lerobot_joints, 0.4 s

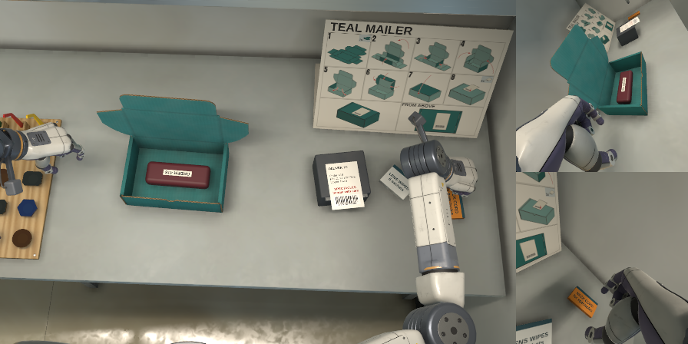R joints 51 65 -49 75 36 -88 84, 548 -626 959, -3 -2 -100, 18 -98 2, 40, tips 15 9 125, 15 84 125, 6 44 74, -10 41 66, -22 39 60. L joints 72 60 -75 102 95 -57 -21, 546 219 1004, -1 -1 -100, -53 85 0, 29, tips 15 -17 124, 15 -77 125, 6 -44 74, -10 -40 66, -22 -39 59. Torso joints 743. Base. Camera 104 -216 2201, 34 1 -94, 4 -100 0
{"right_j1.pos": 50.8, "right_j2.pos": 65.1, "right_j3.pos": -48.6, "right_j4.pos": 75.4, "right_j5.pos": 35.9, "right_j6.pos": -88.3, "right_j7.pos": 83.5, "right_grip.pos": 42, "right_thumb_x.pos": 15.0, "right_thumb_y.pos": 9.0, "right_thumb_z.pos": 124.6, "right_index_x.pos": 15.1, "right_index_y.pos": 84.3, "right_index_z.pos": 125.4, "right_middle_x.pos": 6.2, "right_middle_y.pos": 43.6, "right_middle_z.pos": 74.2, "right_ring_x.pos": -9.6, "right_ring_y.pos": 40.6, "right_ring_z.pos": 66.4, "right_little_x.pos": -21.5, "right_little_y.pos": 39.2, "right_little_z.pos": 59.8, "left_j1.pos": 72.3, "left_j2.pos": 60.0, "left_j3.pos": -74.7, "left_j4.pos": 101.6, "left_j5.pos": 94.9, "left_j6.pos": -56.7, "left_j7.pos": -21.1, "left_grip.pos": 30, "left_thumb_x.pos": 15.4, "left_thumb_y.pos": -16.7, "left_thumb_z.pos": 124.4, "left_index_x.pos": 15.1, "left_index_y.pos": -76.8, "left_index_z.pos": 125.1, "left_middle_x.pos": 6.1, "left_middle_y.pos": -43.6, "left_middle_z.pos": 74.2, "left_ring_x.pos": -10.0, "left_ring_y.pos": -40.2, "left_ring_z.pos": 65.8, "left_little_x.pos": -21.7, "left_little_y.pos": -39.0, "left_little_z.pos": 59.3, "t1.pos": 743.2, "forward.pos": 0.0, "left.pos": 0.0, "turn_left.pos": 0.0}

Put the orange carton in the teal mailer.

{"right_j1.pos": 48.3, "right_j2.pos": 61.6, "right_j3.pos": -47.5, "right_j4.pos": 60.4, "right_j5.pos": 34.9, "right_j6.pos": -78.7, "right_j7.pos": 83.6, "right_grip.pos": 41, "right_thumb_x.pos": 14.5, "right_thumb_y.pos": 9.1, "right_thumb_z.pos": 124.5, "right_index_x.pos": 15.1, "right_index_y.pos": 84.4, "right_index_z.pos": 125.4, "right_middle_x.pos": 6.2, "right_middle_y.pos": 42.8, "right_middle_z.pos": 74.2, "right_ring_x.pos": -9.6, "right_ring_y.pos": 40.6, "right_ring_z.pos": 66.5, "right_little_x.pos": -21.4, "right_little_y.pos": 39.3, "right_little_z.pos": 59.8, "left_j1.pos": 72.3, "left_j2.pos": 60.1, "left_j3.pos": -74.7, "left_j4.pos": 101.6, "left_j5.pos": 94.9, "left_j6.pos": -56.7, "left_j7.pos": -21.1, "left_grip.pos": 30, "left_thumb_x.pos": 15.5, "left_thumb_y.pos": -16.7, "left_thumb_z.pos": 124.4, "left_index_x.pos": 15.0, "left_index_y.pos": -76.7, "left_index_z.pos": 125.1, "left_middle_x.pos": 6.1, "left_middle_y.pos": -43.7, "left_middle_z.pos": 74.3, "left_ring_x.pos": -10.0, "left_ring_y.pos": -40.2, "left_ring_z.pos": 65.9, "left_little_x.pos": -21.1, "left_little_y.pos": -38.9, "left_little_z.pos": 58.7, "t1.pos": 743.2, "forward.pos": 0.0, "left.pos": 0.0, "turn_left.pos": 0.0}
